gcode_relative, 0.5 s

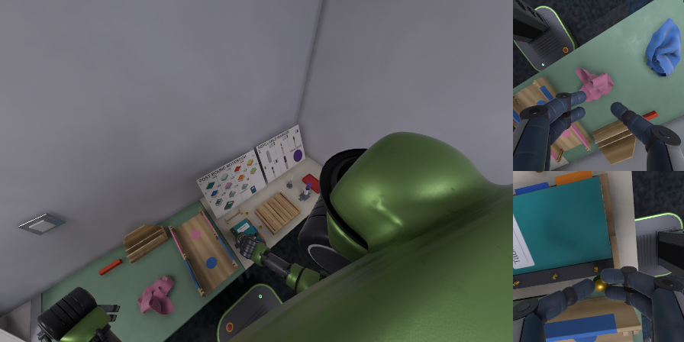R 347 -170 824, 0 0 -100, -100 10 0, 8, tips 0 -13 129, 12 11 130, -12 14 131. L 402 341 1085, 0 0 -100, 57 82 0, 32, tips 0 25 145, 12 -24 147, -12 -24 147. Base. Head -39 50. Camera 92 -48 1814, 50 -40 -77, -62 -78 0

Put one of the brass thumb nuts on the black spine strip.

T1 G91 G1 X1.5 Y-3.3 Z-9.0 A0.0 B0.0 C0.0 S0.0
T2 G91 G1 X0.0 Y0.0 Z0.0 A0.0 B0.0 C0.0 S31.7
